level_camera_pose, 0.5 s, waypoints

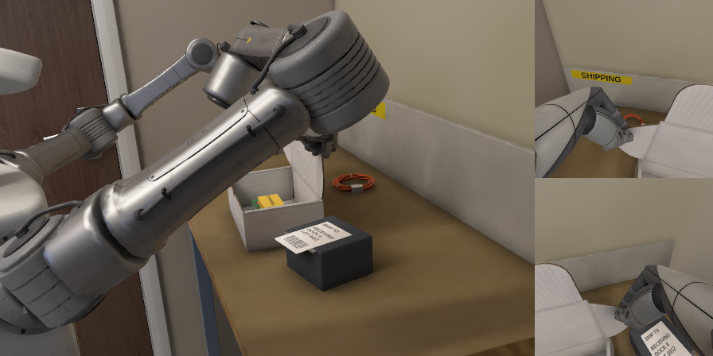R 74 302 1026, 18 79 59, 96 0 -28, 0, tips 17 40 134, 18 53 135, 7 49 68, -11 46 60. L 4 303 1356, 40 79 -47, -76 0 -64, 0, tips 17 -41 135, 18 -54 135, 7 -48 68, -11 -46 60. Base. Camera 506, -3 32 95, 100 9 0
R518576506518579559596500472000t500500500i500500500m500500500r500500500 L501576589540579453424500436000t500500500i500500500m500500500r500500500 B500500500

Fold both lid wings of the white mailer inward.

R513576507534578552584500445000t503523491i504478489r500499500 L496576587552579466445500417000t503474489i504523489m500501500
